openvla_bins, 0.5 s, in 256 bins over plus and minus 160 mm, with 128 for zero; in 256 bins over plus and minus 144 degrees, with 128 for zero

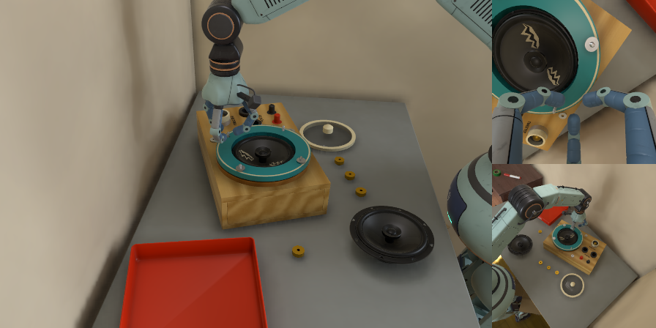R -43 -63 1016, -1 82 58, -98 11 -16, 28, tips 0 -22 133, 19 10 133, -19 11 132. Base. Camera 688, 1 -82 -58

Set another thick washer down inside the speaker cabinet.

151 166 89 128 137 134 50 128 128 128 128 128 128 128 128 128 128 128 128
